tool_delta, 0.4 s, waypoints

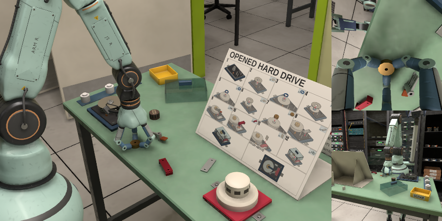R -143 748 1039, 0 100 0, 82 0 57, 28, tips 0 -23 132, 18 10 133, -19 11 132. Base. Camera 748, -3 51 86, 100 6 0

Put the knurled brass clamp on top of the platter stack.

R500500492500501499485t500506496i489495493m510495494
